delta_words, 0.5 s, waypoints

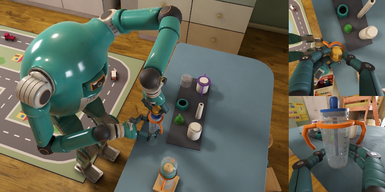R 47 1054 691, 93 22 29, 30 -1 -95, 53, tips 0 -35 146, 12 35 147, -12 34 147. L 54 918 687, 14 97 20, 79 1 -61, 28, tips 0 21 145, 12 -23 147, -12 -25 147. Base. Camera 1893, 0 77 63, 100 0 0

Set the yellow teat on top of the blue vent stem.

R left 1 close 15t500511498i500490498m500491499 L down 7 away 2 tipaway 0 close 15t500495499i500506498m500504499
